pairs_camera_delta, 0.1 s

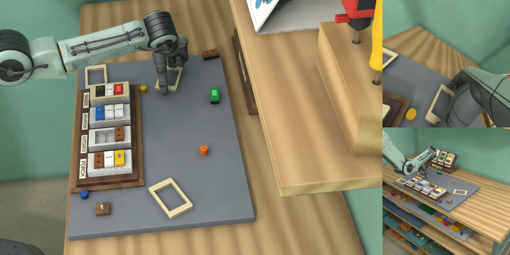R -61 -142 1685, 5 73 68, 16 -68 72, 68, tips 20 -2 149, 19 117 151, 8 52 89, -13 48 79. Camera 1071, -5 -73 -68

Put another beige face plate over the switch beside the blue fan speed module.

position x=+0 y=+2 z=+2 rotation rx=+0.1 ry=+0.0 rz=+0.1 grip=-17 thumb thumb_x=+0 thumb_y=+14 thumb_z=+1 index index_x=+1 index_y=-9 index_z=+2 middle middle_x=+0 middle_y=+0 middle_z=-4 ring ring_x=+0 ring_y=+0 ring_z=-4
